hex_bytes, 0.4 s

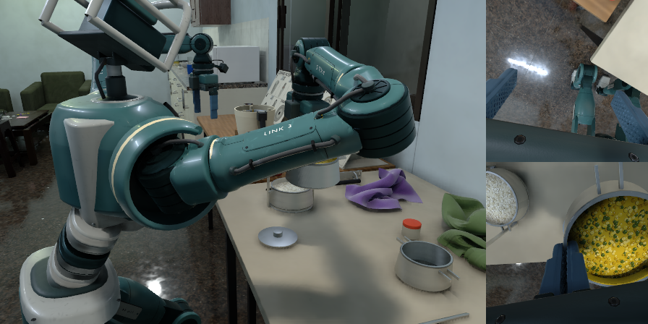R 130 237 782, -4 99 11, 32 12 -94, 3. L -124 221 1162, 0 100 0, 52 0 -85, 110. Base. Camera 455, 0 32 95, 100 1 0

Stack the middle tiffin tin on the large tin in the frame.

82940D69C7FE7FE839FEE800800800800800800000800800800
